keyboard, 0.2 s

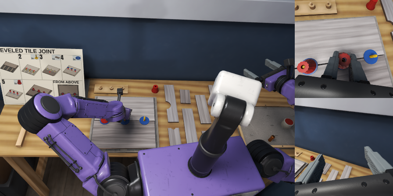R 487 655 703, -33 29 90, 89 -21 40, 94. L -55 952 667, 16 82 55, 96 0 -27, 26. Base. Camera 1048, 5 78 62, 100 -6 0

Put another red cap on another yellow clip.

L> d1 f4 s1 x4
